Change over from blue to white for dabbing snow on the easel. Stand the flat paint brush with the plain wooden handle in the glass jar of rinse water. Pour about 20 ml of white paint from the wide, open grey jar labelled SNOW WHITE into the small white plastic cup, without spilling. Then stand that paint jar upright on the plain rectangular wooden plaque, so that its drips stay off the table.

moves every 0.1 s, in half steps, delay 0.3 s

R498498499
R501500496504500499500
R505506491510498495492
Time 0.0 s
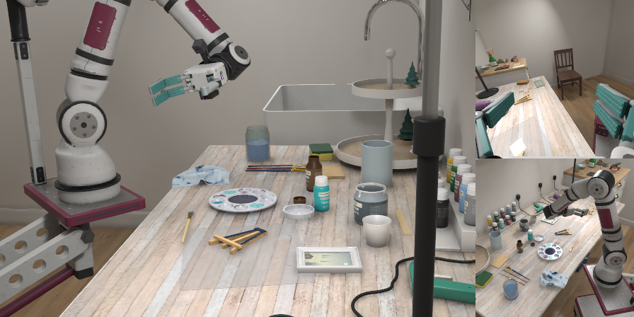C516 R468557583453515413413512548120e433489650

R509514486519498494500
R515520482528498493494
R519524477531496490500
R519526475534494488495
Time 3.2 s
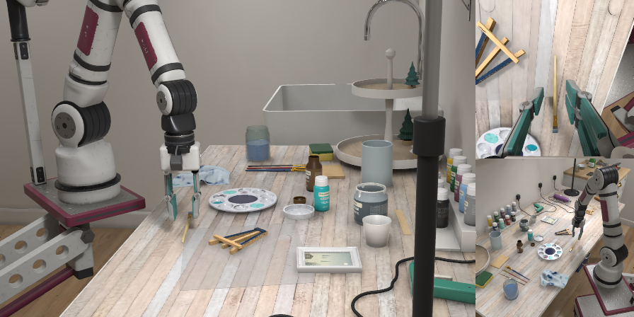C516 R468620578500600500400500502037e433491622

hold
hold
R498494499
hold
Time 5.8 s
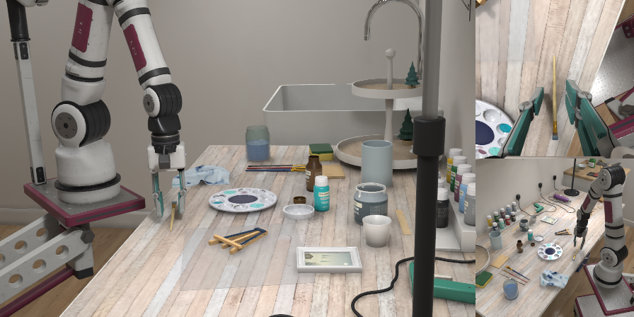C516 R458624597500600500400500495037e426488628

R497508503
R497506501
R498506499
R498506499
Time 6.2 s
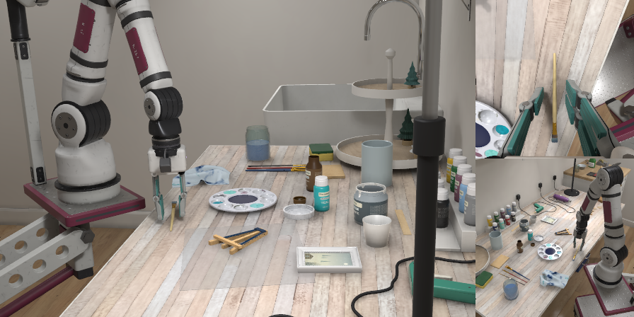C516 R458627598500600500400500494037e428488627

R497506501
R497506501
R498506499
R498506499
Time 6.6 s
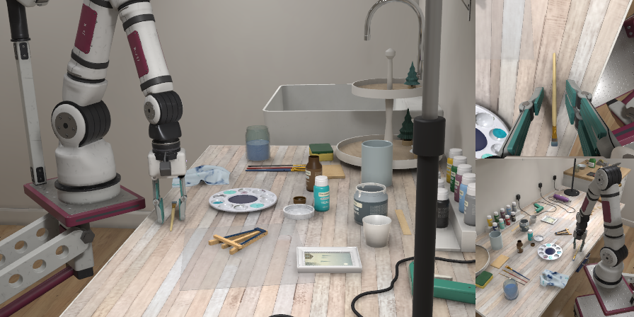C516 R458628598500600500400500494037e430489626

R498498499
hold
hold
hold
hold
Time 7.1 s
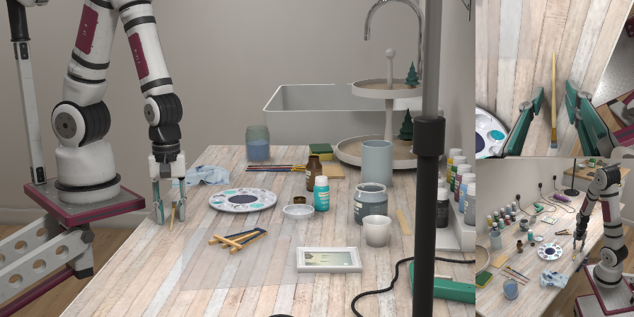C516 R458629598500600501400500494037e431490625

hold
R500498500500500500490
R500498500498500499490
R498498499498500499469
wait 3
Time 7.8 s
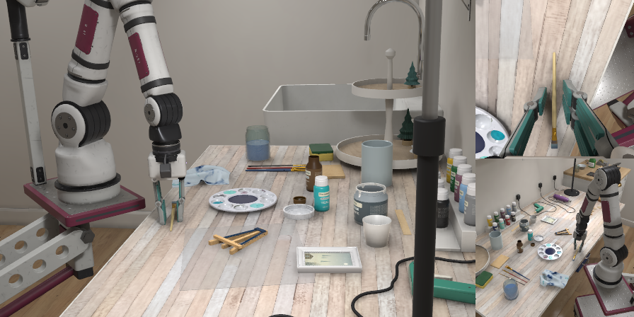C516 R458629598500600500400500494027e431490625

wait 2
R500474500
R501448503
R506422508498498499500
R515408518496494501500
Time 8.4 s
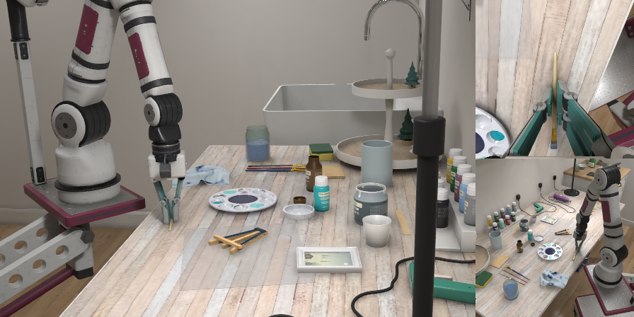C516 R458630598500600500400500494006e431490625

R530412536492490499500
R543422553487486500500
R555440566484484499500
R562456577480482497500
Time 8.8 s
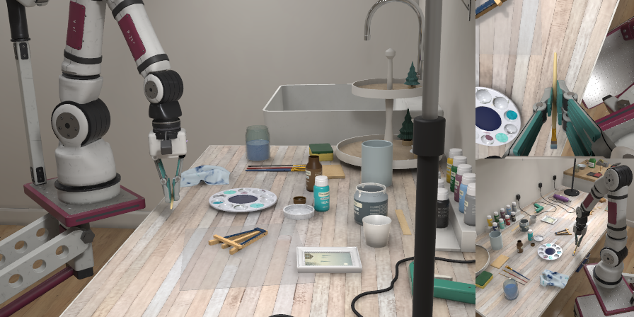C516 R460615600501600498400500492006e416485634

R565466580480480495500
R568468585479478493500
R564470584479478493500
R559470586479478493500
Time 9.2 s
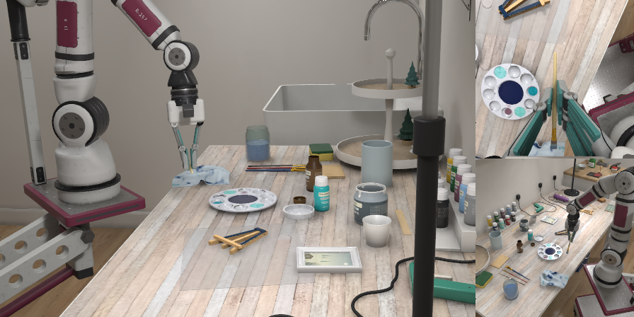C516 R471601613503599485402500480006e406483641

R554468589480478491500
R551468592480478491500
R547468590480478491500
R545468594479478488500
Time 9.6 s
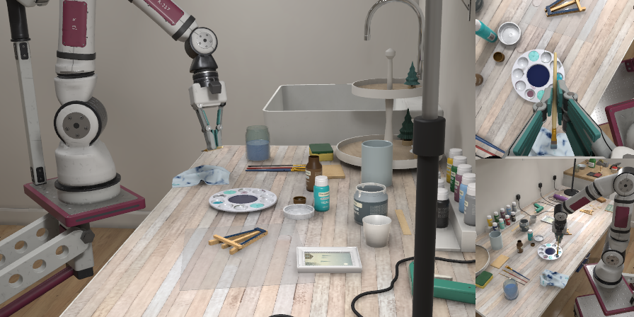C516 R485595632511595469406500465006e409483644

R543466595479478486500
R539466594481478487500
R539466594481478487500
R540468597480478485500
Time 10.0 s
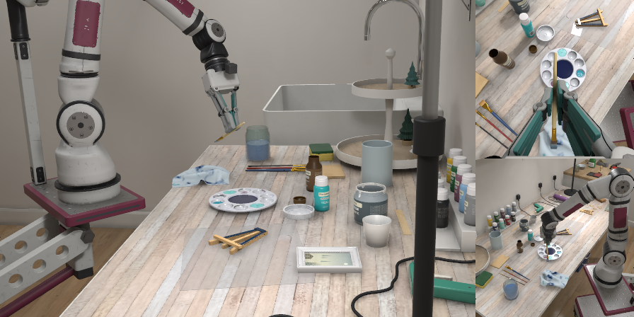C516 R496588652524587458413500450006e416484649

R539468594481478483500e543516536
R537466593481476483500
R537464593483476481500
R539462596482474479500
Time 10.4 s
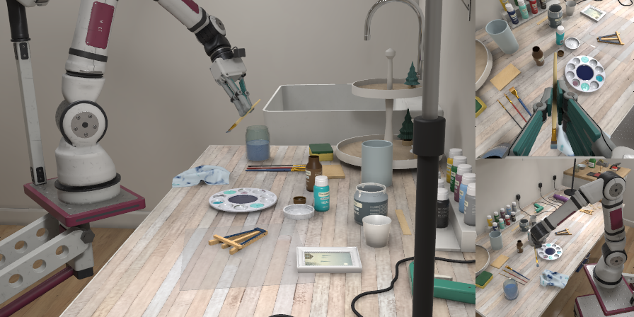C516 R505581674540577451423500436006e424487656

R537462593482474479500
R533462594483474477500
R533462594485474476500
R531470587487476476500
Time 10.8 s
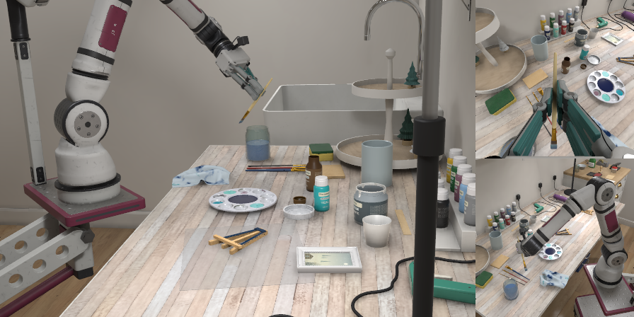C516 R513574695559563450435500424006e432491665

R524494564490482482500
R516516539493488489500
R507528515498492495500
R501526504499496497500
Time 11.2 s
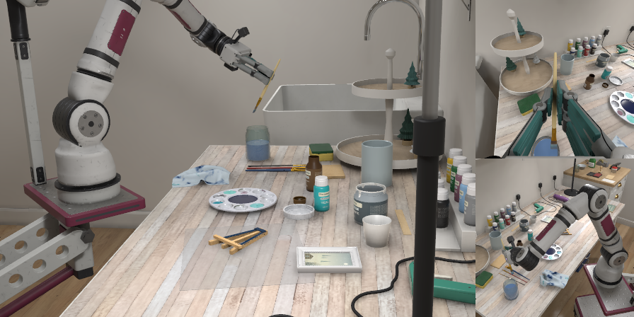C516 R520567716577546456450500413006e436496676

R498514499
R499502497
hold
hold
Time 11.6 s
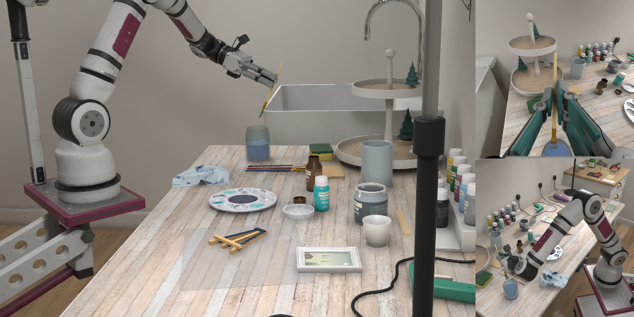C516 R523572722582540459456500410006e439500681

hold
hold
R499496497
R499496496
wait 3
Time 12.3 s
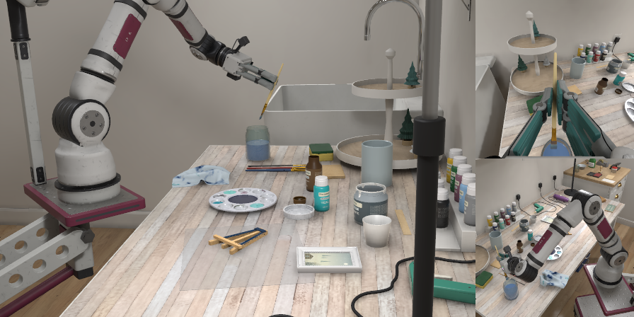C516 R523573722582541459456500410006e440500681

R491514497
R484536497
R481554500
R480564502e523524525
R479568505e526530528
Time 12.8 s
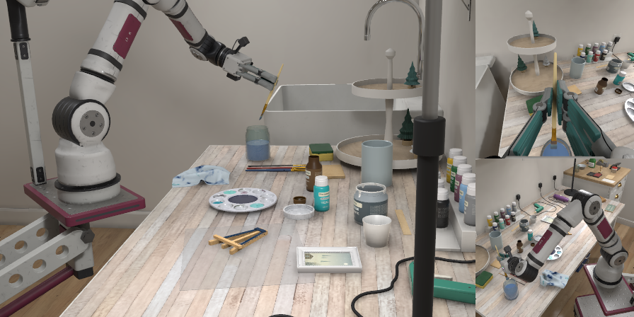C516 R522574721582541459456500410006e440500681

R481566506
R483556507
R488542504
R491530501
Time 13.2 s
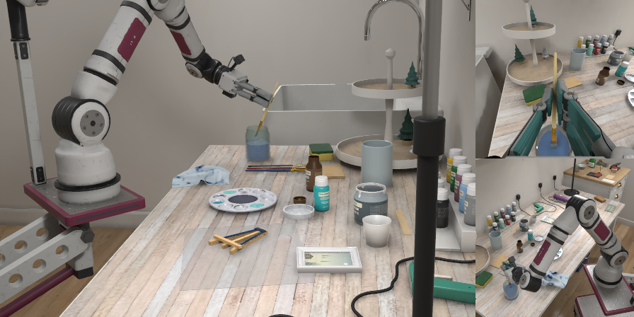C516 R518588722582540459456500410006e444505686

R492524499
R494510500
R498500499
hold
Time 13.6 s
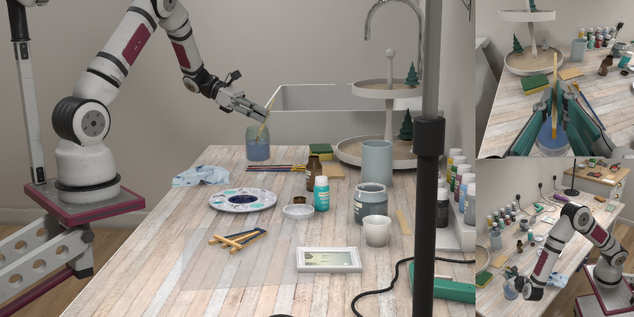C516 R516599723582541459456500410006e447510692

hold
R499496497500500500522
hold
hold
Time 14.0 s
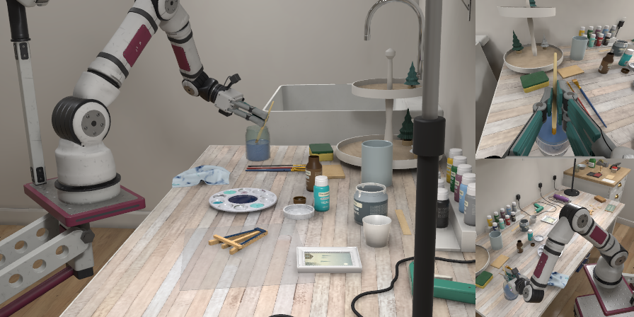C516 R515600724582541459456500410006e447511693

hold
hold
hold
R498494499500500500505
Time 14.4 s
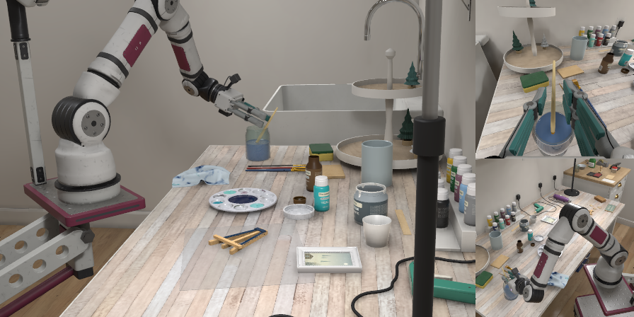C516 R515600723582541459456500410028e447511693

R492482504
R483466507500500500514
R473450512
R469440515500500500507
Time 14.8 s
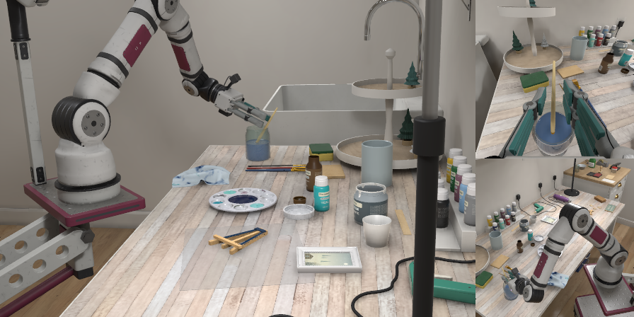C516 R515600723582541459456500410030e447511693

R472444514
R475452510
R485472505
R496488501
